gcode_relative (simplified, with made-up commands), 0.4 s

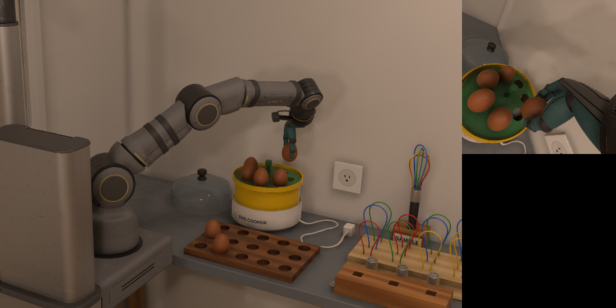R 576 -224 1056, -1 1 -100, 83 55 -1, 35, tips 13 14 104, 18 63 105, 3 61 106. Base. Camera -1159 -934 1701, 84 43 -33, 47 -88 3

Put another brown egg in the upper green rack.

G91 G1 X6.4 Y1.5 Z-14.7 A-0.2 B0.1 C0.1 S20.8
